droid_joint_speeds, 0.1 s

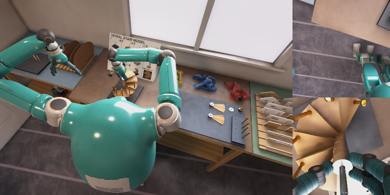R joints 105 26 -80 92 88 -89 42, 440 37 170, 16 -11 -98, 70 72 3, 19, tips 0 -19 145, 12 17 146, -12 17 146. L joints 89 100 -50 123 -63 102 -40, 322 331 326, 0 0 -100, 0 -100 0, 126, tips 0 75 145, 12 -74 147, -12 -74 147. Torso joints 476. Base. Camera -289 -164 992, 57 3 -82, 6 -100 0

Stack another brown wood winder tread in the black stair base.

[-0.01, 0.01, -0.01, 0.00, -0.01, 0.01, 0.00, 0.86, 0.000, -0.041, 0.010, 0.000, 0.030, 0.005, 0.000, 0.026, 0.005, 0.00, -0.01, 0.00, 0.00, 0.00, 0.00, 0.00, 0.00, 0.000, 0.000, 0.000, 0.000, 0.000, 0.000, 0.000, 0.000, 0.000, 0.000, 0.000, 0.000, 0.00]
